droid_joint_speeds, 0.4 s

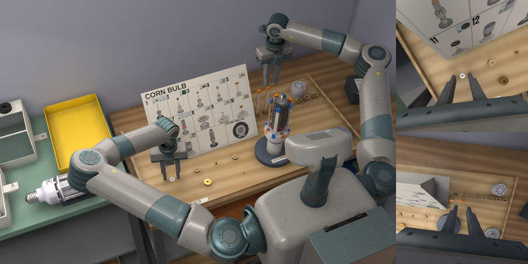R joints 107 34 -95 81 -77 96 -130, 683 -230 210, 0 0 -100, -5 -100 0, 27. L joints 109 46 -120 117 94 -70 52, 534 247 36, 0 0 -100, -27 -96 0, 37. Torso joints 570. Base. Camera -465 514 1468, 61 -23 -76, -38 -93 -2

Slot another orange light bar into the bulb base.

[-0.12, 0.01, -0.04, 0.04, -0.09, -0.11, 0.01, 0.79, 0.00, 0.00, 0.00, 0.00, 0.00, 0.00, 0.00, 0.71, 0.000, 0.000, 0.000, 0.000]
